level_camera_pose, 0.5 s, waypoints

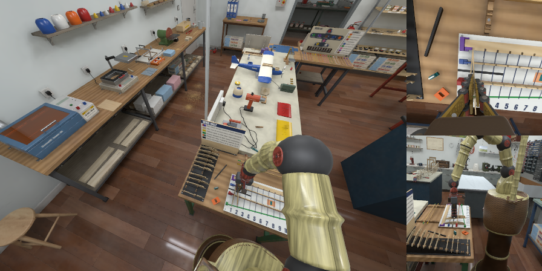R 234 945 302, -3 100 -5, 98 2 -20, 2. Base. Camera 1040, 0 78 62, 100 0 0
R558736326497600495598502480002 B500500500

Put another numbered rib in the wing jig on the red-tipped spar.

R565743325498600494594500467000
